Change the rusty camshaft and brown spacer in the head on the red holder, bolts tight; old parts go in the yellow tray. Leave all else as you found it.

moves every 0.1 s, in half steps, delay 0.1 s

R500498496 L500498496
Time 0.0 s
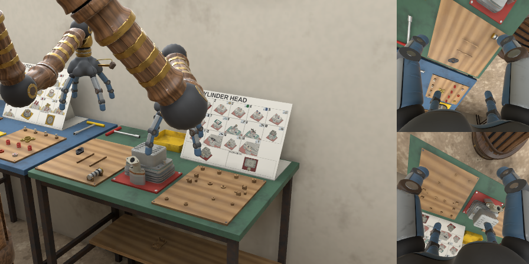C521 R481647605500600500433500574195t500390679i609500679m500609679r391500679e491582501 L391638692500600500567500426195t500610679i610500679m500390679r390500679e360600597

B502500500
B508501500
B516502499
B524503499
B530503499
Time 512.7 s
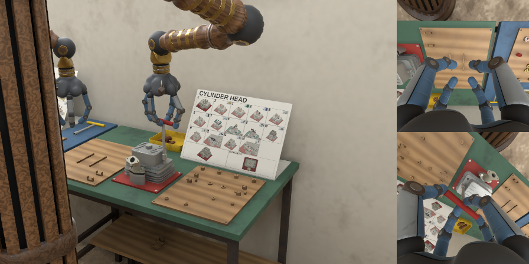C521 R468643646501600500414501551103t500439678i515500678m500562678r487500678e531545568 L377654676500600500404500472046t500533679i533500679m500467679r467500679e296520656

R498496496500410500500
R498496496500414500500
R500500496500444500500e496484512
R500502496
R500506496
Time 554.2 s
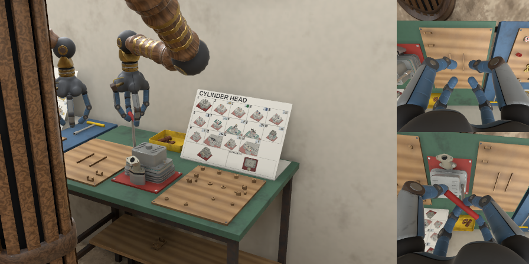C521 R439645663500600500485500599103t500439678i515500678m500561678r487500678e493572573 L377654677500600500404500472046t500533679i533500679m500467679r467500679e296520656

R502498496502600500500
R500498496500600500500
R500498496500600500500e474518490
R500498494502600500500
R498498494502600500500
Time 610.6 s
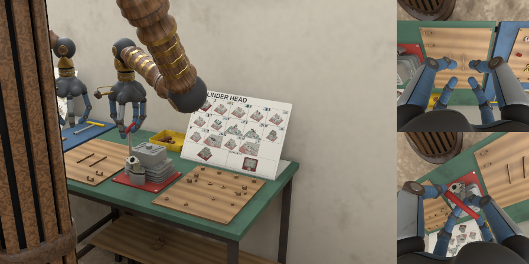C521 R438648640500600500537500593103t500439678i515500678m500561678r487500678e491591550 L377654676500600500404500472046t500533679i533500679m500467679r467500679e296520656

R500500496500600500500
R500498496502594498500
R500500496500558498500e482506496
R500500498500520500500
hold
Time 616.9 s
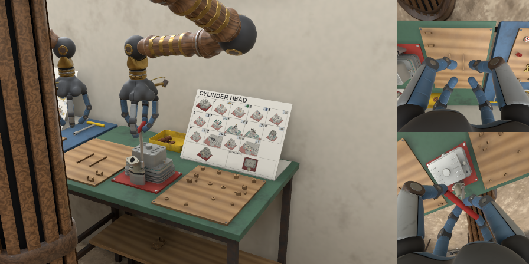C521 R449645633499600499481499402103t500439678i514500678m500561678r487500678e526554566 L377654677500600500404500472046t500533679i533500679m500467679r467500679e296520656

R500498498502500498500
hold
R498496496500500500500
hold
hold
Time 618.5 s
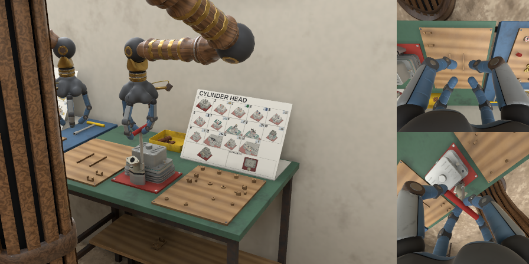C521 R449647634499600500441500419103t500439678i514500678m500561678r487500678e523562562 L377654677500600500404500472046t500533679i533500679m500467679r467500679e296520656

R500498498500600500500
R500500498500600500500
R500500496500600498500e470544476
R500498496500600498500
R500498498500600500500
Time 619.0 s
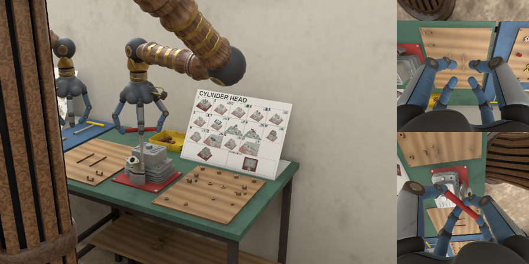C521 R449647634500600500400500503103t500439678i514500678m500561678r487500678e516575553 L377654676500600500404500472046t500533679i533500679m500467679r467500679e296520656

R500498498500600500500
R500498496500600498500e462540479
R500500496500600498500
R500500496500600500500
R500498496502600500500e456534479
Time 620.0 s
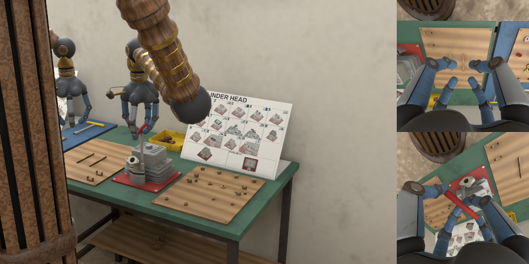C521 R450647634499600500540501592103t500439678i514500678m500561678r487500678e492596540 L377654677500600500404500472046t500533679i533500679m500467679r467500679e296520656

R500498496500600500500e462516491
R500498496500600500500
R500498494500600498500
R498498496502600498500e470510494
R498498496502600498500
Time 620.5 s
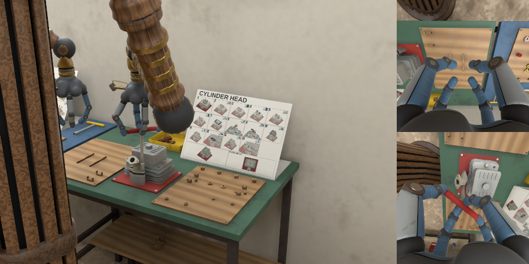C521 R450647634499600499598501519103t500439678i514500678m500561678r487500678e481600537 L377654677500600500404500472046t500533679i533500679m500467679r467500679e296520657

R500498496500600498500
R500498496500592498500
hold
R500494496502504498500
R500490496500492498500
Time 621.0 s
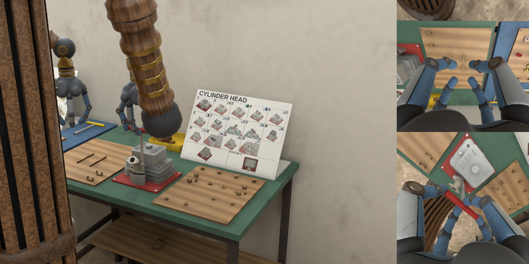C521 R449647634499600500587500451103t500439678i514500678m500561678r487500678e476602535 L377654677500600500404500472046t500533679i533500679m500467679r467500679e296520657

R500486496500488500500
R500488498500454500500e520490514
R500492498500418500500e530488516
R502496498500402500500e532488516
R502496498500396500500
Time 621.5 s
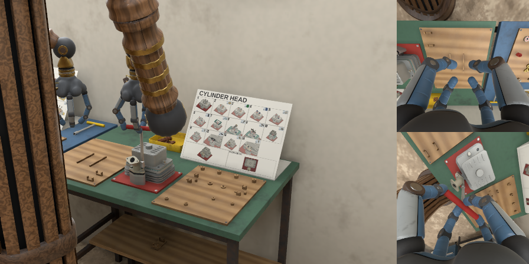C521 R449645633500600500600500495103t500439678i514500678m500561678r487500678e482600537 L377654676500600500404500472046t500533679i533500679m500467679r467500679e296521657

R500496498500394500500
R500496498500396500500e540480517
R500498498500396500500
R502498498500396500500
R500498498500396502500e546474523
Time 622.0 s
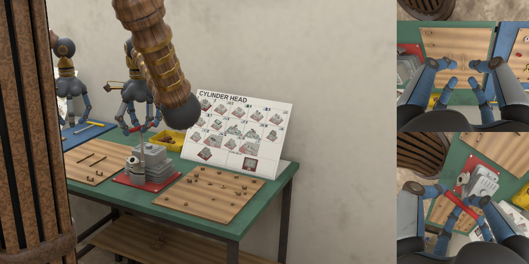C521 R450645634500600500557499582103t500439678i514500678m500561678r487500678e492596540 L377654676500600500404500472046t500533679i533500679m500467679r467500679e296520656

R500496498498396502500
R500496498500396500500
R498496498500396500500e548462529
R498496498500396500500
R500496498500396502500
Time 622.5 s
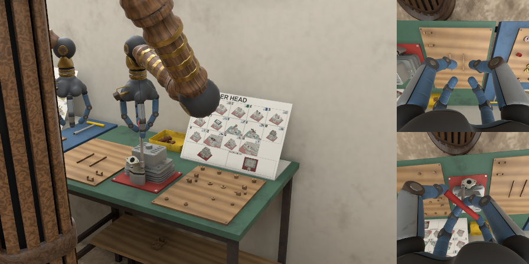C521 R449645634501600501461500592103t500439678i514500678m500561678r487500678e505587546 L377654677500600500404500472046t500533679i533500679m500467679r467500679e296520656

R500498498498396502500e545454533
R500496498498396500500
R498496496500396500500
R498496496500396502500e537448533
R500496496500396502500
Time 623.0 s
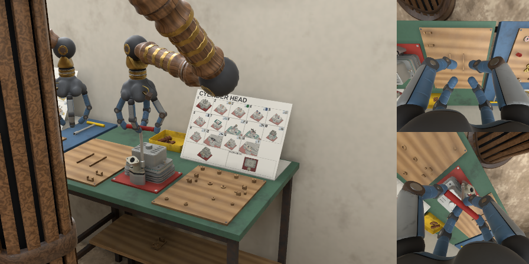C521 R449645634500600500401500515103t500439678i514500678m500561678r487500678e517574554 L377654677500600500404500472046t500533679i533500679m500467679r467500679e296520656

R500496496500396500500
R498498496500396500500
R498496498500398500500e523446536
R500496496500400500500
R502496496500400502500
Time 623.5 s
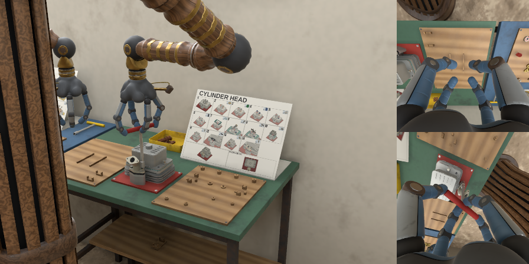C521 R449645634501600500434501425103t500439678i514500678m500561678r487500678e524559563 L377654676500600500404500472046t500533679i533500679m500467679r467500679e296520656

R500496496500400502500
R500496496500402500500
R500498496500432500500
R500502496500472500500e500484510
R500506496
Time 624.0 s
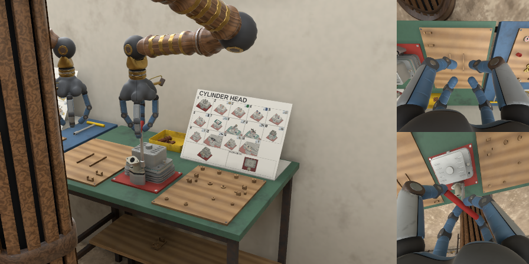C521 R449645634500600500507500400103t500439678i514500678m500561678r487500678e527550568 L377654677500600500404500472046t500533679i533500679m500467679r467500679e296520656

R502508498
R502506496
R500502496500502500500
hold
hold
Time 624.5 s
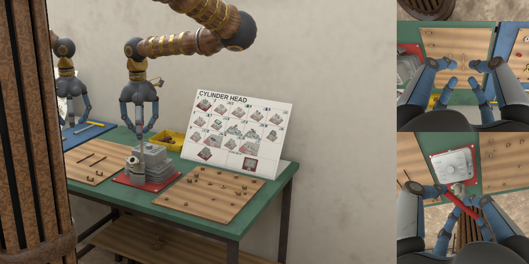C521 R449646634500600500507500400103t500439678i514500678m500561678r487500678e526550568 L377654676500600500404500472046t500533679i533500679m500467679r467500679e296520656

R502496496
R502490496
hold
hold
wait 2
R498500496
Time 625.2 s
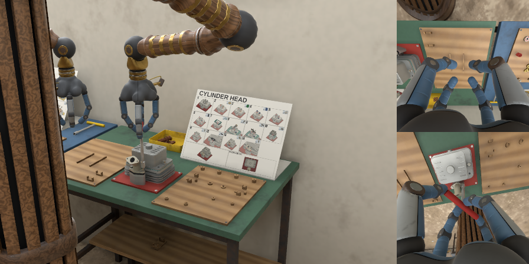C521 R449645633500600500507500400103t500439678i514500678m500561678r487500678e527550568 L377654676500600500404500472046t500533679i533500679m500467679r467500679e296520656

R498504496
R500508496
hold
hold
hold
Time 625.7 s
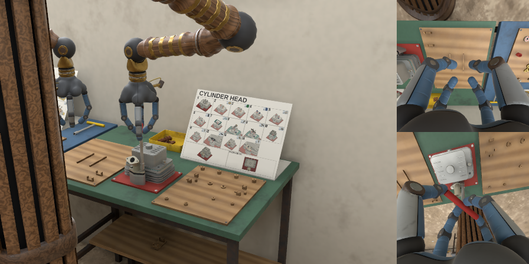C521 R449647633500600500507500400103t500439678i514500678m500561678r487500678e526551568 L377654677500600500404500472046t500533679i533500679m500467679r467500679e296520656

R500498498500544500500
R500498498500586500500t501530491m501459487
R498500498500600500500e486546476
R498500498500602500500
R500500498500604500500
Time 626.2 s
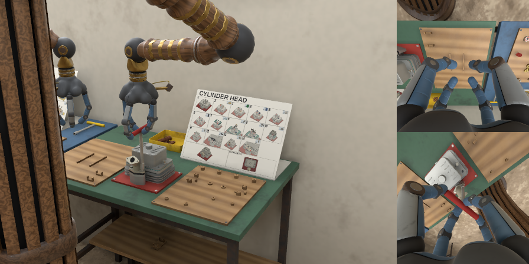C521 R449647634499600500439499420103t500439678i514500678m500561678r487500678e524561562 L377654676500600500404500472046t500533679i533500679m500467679r467500679e296520656

R500500498500604500500
R500500498500604500500e474546476
R500498496500606498500
R500498496500606498500
R500500498500606500500
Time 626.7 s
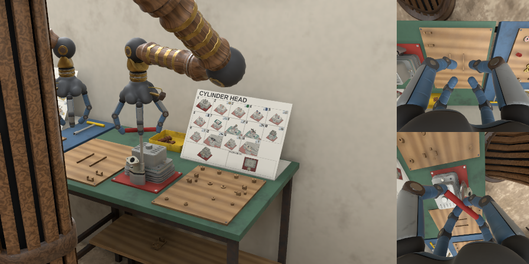C521 R449647634500600500401500510103t500439678i514500678m500561678r487500678e516575553 L377654677500600500404500472046t500533679i533500679m500467679r467500679e296520656

R502498498500606500500e460544475
R502498496500606500500
R500500496500606500500
R500498496500604498500e454538479
R500498496500604498500
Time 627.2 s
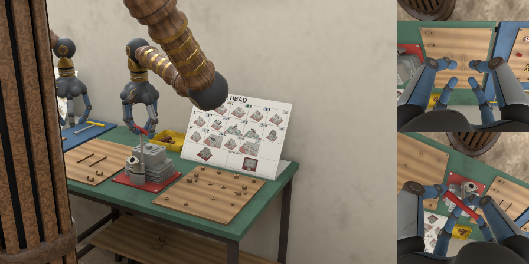C521 R450647634499600500457500590103t500439678i514500678m500561678r487500678e504588545 L377654676500600500404500472046t500533679i533500679m500467679r467500679e296520656

R500500496500606500500e454532481
R500500494500606500500
R500498494500606498500
R500498494500606498500e456522487
R500500494500606498500
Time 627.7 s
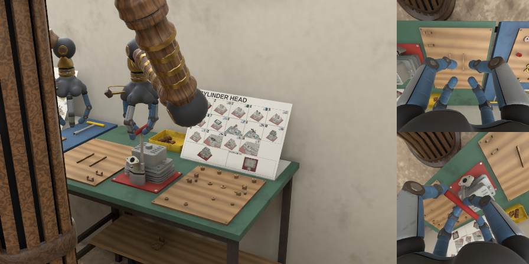C521 R450647634499600500555501583103t500439678i514500678m500561678r487500678e491596539 L377654676500600500404500472046t500533679i533500679m500467679r467500679e296520657

R498500496500604498500
R498498496500604498500
R498498496500604500500e470510494
R498500496502602500500
R500500496500600498500
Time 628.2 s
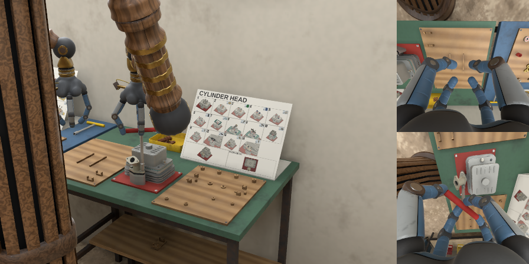C521 R450647633499600500600501497103t500439678i514500678m500561678r487500678e480601536 L377654677500600500404500472046t500533679i533500679m500467679r467500679e296520657

R498498496500600498500
R500496496500568498500
R500496496502518498500
R502492498502492498500
R502486496
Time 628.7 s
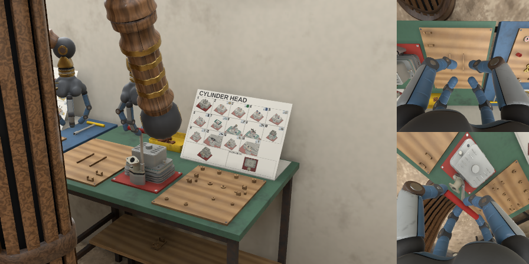C521 R449647633500600500588501453103t500439678i514500678m500561678r487500678e476602535 L377654677500600500404500472046t500533679i533500679m500467679r467500679e296520657

R500486496500470500500e518490514
R500490498500432500500
R502494498500408500500
R500496498500400500500
R500496498500398500500e536486517
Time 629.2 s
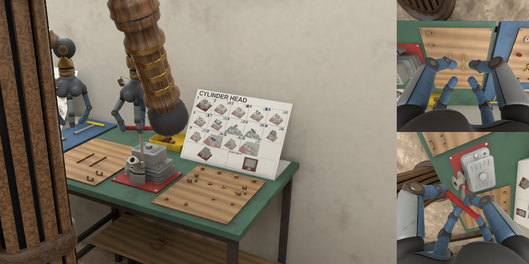C521 R450645633500600500599500515103t500439678i514500678m500562678r487500678e482600537 L377654677500600500404500472046t500533679i533500679m500467679r467500679e296520657

R500498498500398500500
R502498498500396500500
R502498498500396500500e544476521
R500496500500396500500
R500496498498396502500
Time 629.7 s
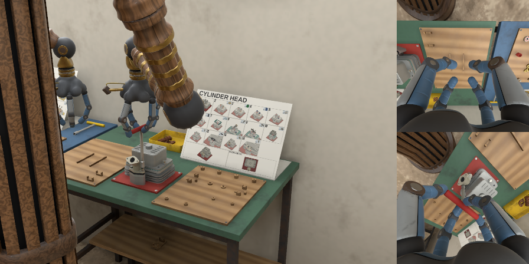C521 R450645634501600501540499592103t500439678i514500678m500562678r487500678e493595540 L377654676500600500404500472046t500533679i533500679m500467679r467500679e296520657

R500498498498396502500e548468527
R500498498500396500500
R498496498500396500500
R498496498500396502500e548458531
R500496498500396502500
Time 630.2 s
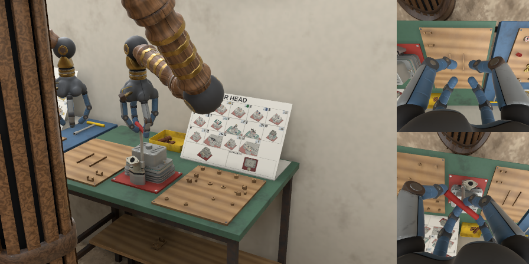C521 R449645634500600500443500582103t500439678i514500678m500562678r487500678e507586547 L377654676500600500404500472046t500533679i533500679m500467679r467500679e296520656

R500496498500396500500
R498496498498396500500e539450535
R498496498498396502500
R498496496500396502500e535448533
R498496496500396500500
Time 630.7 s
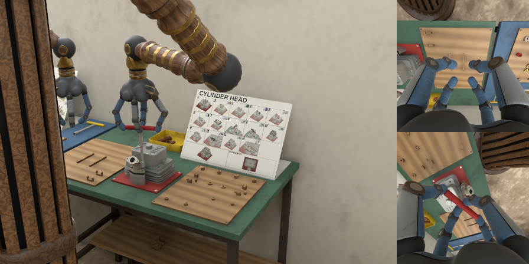C521 R449645634500600500400500495103t500439678i514500678m500562678r487500678e518572555 L377654677500600500404500472046t500533679i533500679m500467679r467500679e296520656

R500496496500396500500
R500498496500396502500
R500498496500398502500e522446532
R500496496500400500500
R500496496500400500500
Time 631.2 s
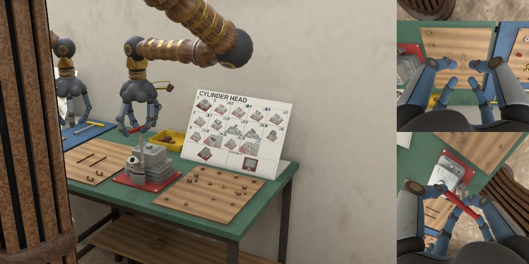C521 R449645634500600500450500414103t500439678i514500678m500562678r487500678e525558564 L377654676500600500404500472046t500533679i533500679m500467679r467500679e296520656

R500496494500400500500
R500496496500414502500
R500500496500454502500
R502504496500488500500
R500506496
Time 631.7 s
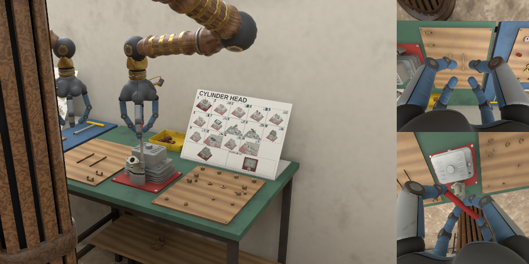C521 R449646633500600500508500400103t500439678i514500678m500562678r487500678e527551568 L377654676500600500404500472046t500533679i533500679m500467679r467500679e296520656

R500508496
hold
hold
R500494498
R500488498
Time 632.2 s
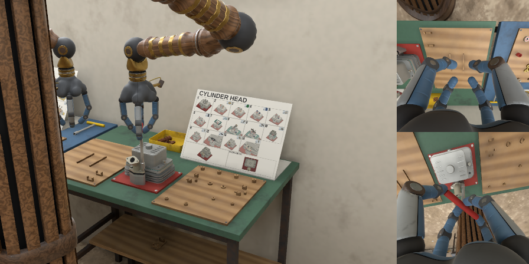C521 R449646633500600500507500400103t500439678i514500678m500562678r487500678e526551568 L377654676500600500404500472046t500533679i533500679m500467679r467500679e296520656

hold
hold
hold
R498500496
R498502498
R498506498
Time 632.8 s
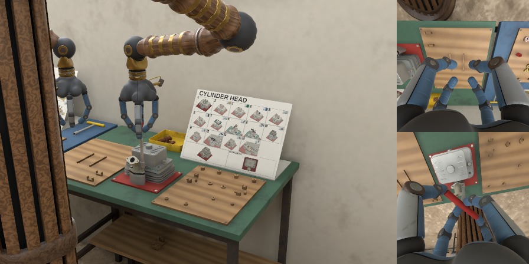C521 R449646633500600500507500400103t500439678i514500678m500562678r487500678e526551568 L377654676500600500404500472046t500533679i533500679m500467679r467500679e296520656

R500508498
hold
hold
hold
R500498496502542500500e496514494
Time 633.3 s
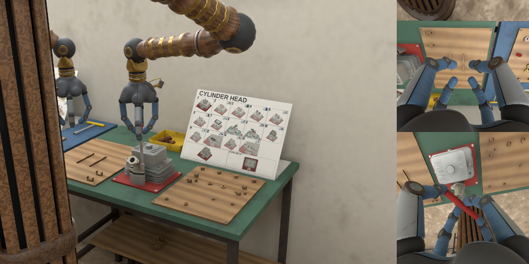C521 R449647634500600500507500400103t500439678i514500678m500562678r487500678e526552568 L377654676500600500404500472046t500533679i533500679m500467679r467500679e296520656

R500498498502586500500
R500498498500600502500
R500500498500602500500
R500500498500604498500e478546478
R500498498500604500500
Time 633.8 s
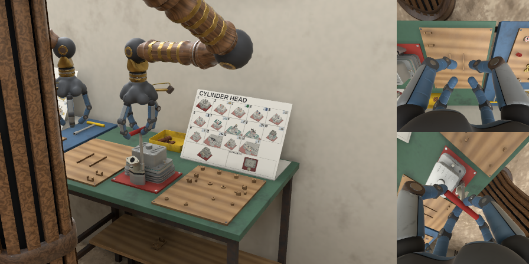C521 R449647634499600500425500434103t500439678i514500678m500562678r487500678e522564560 L377654676500600500404500472046t500533679i533500679m500467679r467500679e296520656

R500498498500604500500
R500500498500606500500
R502498498500606500500e466546475
R502498496500606500500
R500500496500606500500t501530491m500459486
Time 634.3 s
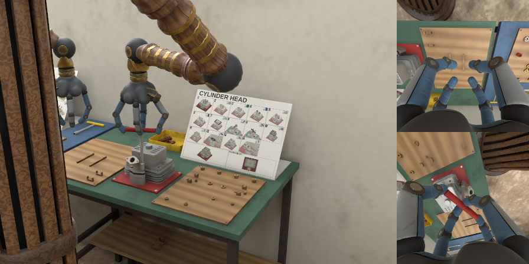C521 R450647634499600500405499530103t500439678i514500678m500562678r487500678e514578551 L377654676500600500404500472046t500533679i533500679m500467679r467500679e296520656

R500498496500606500500
R500498496500604500500e456538479
R500500496500604498500
R500500496500606498500
R500498494502606500500e452534479
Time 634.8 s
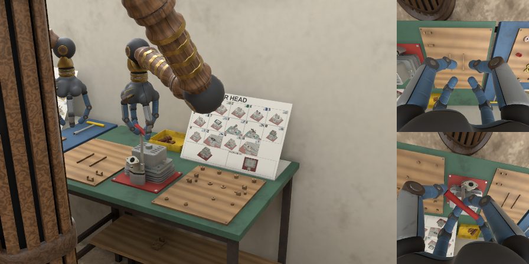C521 R450647634500600500476500597103t500439678i514500678m500562678r487500678e501590544 L377654676500600500404500472046t500533679i533500679m500467679r467500679e296520656

R500498494502606500500
R500498494500606500500
R500498494500606498500e456522489
R498500494500604498500
R498498496500604500500
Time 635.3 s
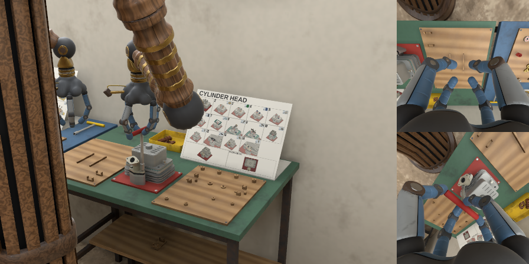C521 R450647633499600500571501571103t500439678i514500678m500562678r487500678e488598538 L377654676500600500404500472046t500533679i533500679m500467679r467500679e296520657

R498498496500602500500
R498500494500600498500e470510494
R498498494502600498500
R498498496502600500500
R498498498500600500500
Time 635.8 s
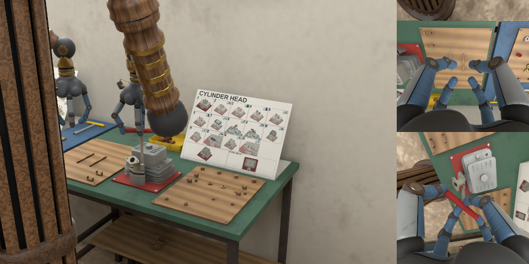C521 R449647633499600500598501480103t500439678i514500678m500562678r487500678e478601535 L377654676500600500404500472046t500533679i533500679m500467679r467500679e296520657

R498498496500572500500
R500496496500524498500
R500492498500494498500e510494510
R500488498e512494510
R502486496500474500500e512494510
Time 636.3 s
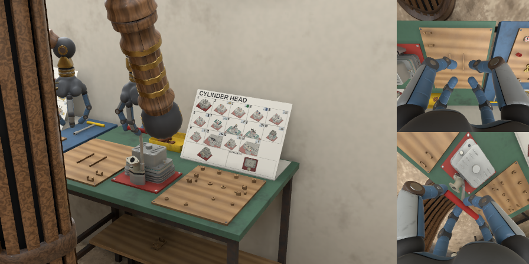C521 R449646633500600500589500454103t500439678i514500678m500562678r487500678e477602535 L377654677500600500404500472046t500533679i533500679m500467679r467500679e296520657

R500490496500434500500e518492510
R502494498502408500500e526488512
R502496498500402500500
R502496498500400500500
R502498498500398500500e538486517
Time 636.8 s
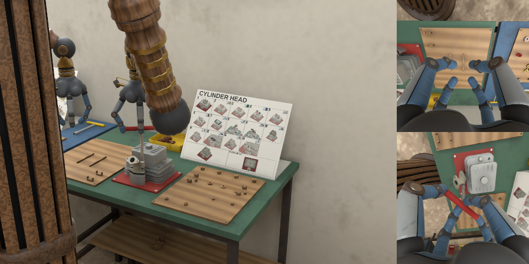C521 R450645633500600500594500533103t500439678i514500678m500562678r487500678e483599537 L377654676500600500404500472046t500533679i533500679m500467679r467500679e296520657

R502498500500396500500
R502498500500396500500
R500496500500396502500e546474523
R500496498500396502500
R502496498500396500500
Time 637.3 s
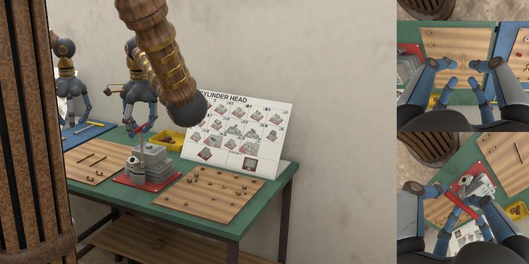C521 R450645634500600501522499597103t500439678i514500678m500562678r487500678e495594541 L377654677500600500404500472046t500533679i533500679m500467679r467500679e296520656

R500498498500396500500e548462531
R498498500500396500500
R500496500500396500500
R498496498500396500500e547456535
R498496498500396500500
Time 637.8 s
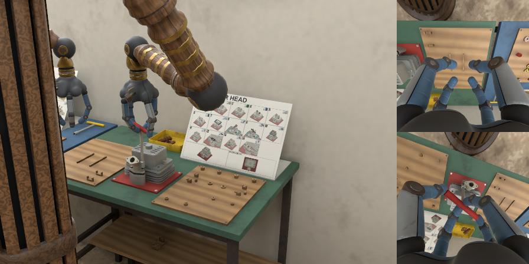C521 R450645634500600501429500571103t500439678i514500678m500562678r487500678e509584548 L377654676500600500404500472046t500533679i533500679m500467679r467500679e296520656

R498496498498396500500
R498496496498396502500
R498496496500396502500e535448533
R498496496500396500500
R498496496500396500500
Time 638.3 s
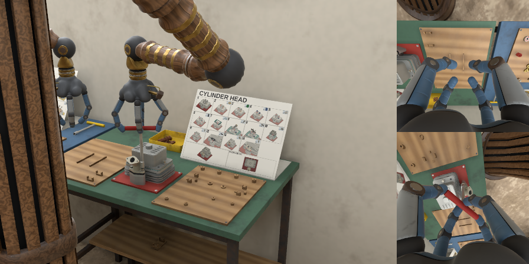C521 R449645634500600500403500477103t500439678i514500678m500562678r487500678e519570557 L377654676500600500404500472046t500533679i533500679m500467679r467500679e296520656

R498498496500396502500
R500498496500396502500e523446534
R500496496500396500500
R500496496502398500500
R500496494500400500500
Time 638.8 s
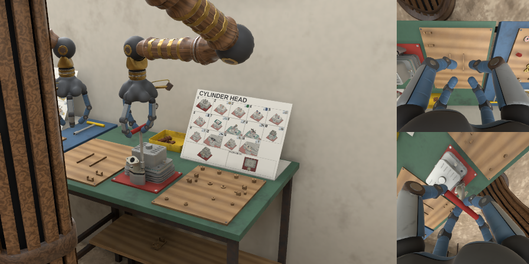C521 R449645634500600500467500406103t500439678i514500678m500562678r487500678e525556565 L377654677500600500404500472046t500533679i533500679m500467679r467500679e296520656

R500496494500412500500
R500500496500452502500
R500504496
R500506496
R500508496
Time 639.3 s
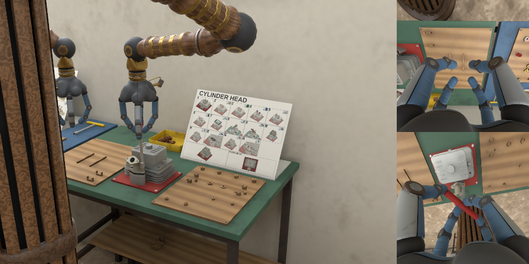C521 R449646633499600500507500400103t500439678i514500678m500562678r487500678e526551567 L377654676500600500404500472046t500533679i533500679m500467679r467500679e296520656

hold
hold
hold
R500498498500542500500e492512496
R500498500500586500500
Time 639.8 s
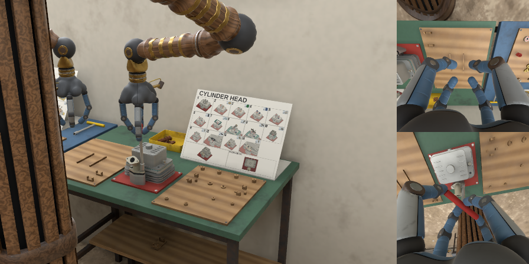C521 R449647633499600500494500400103t500439678i514500678m500562678r487500678e526553567 L377654677500600500404500472046t500533679i533500679m500467679r467500679e296520656

R500498500500600500500
R500498498500602500500
R500498498500604500500
R500498498500604498500e476546478
R500498498500604498500
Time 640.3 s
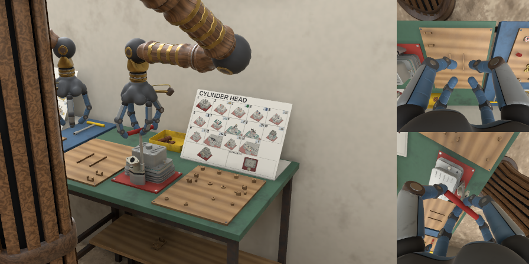C521 R449647634499600500413499451103t500439678i514500678m500562678r487500678e521567558 L377654676500600500404500472046t500533679i533500679m500467679r467500679e296520656

R500498498500606500500
R502498496500606500500
R502498496500606500500e464544475
R500498496500606500500
R500498496500606500500
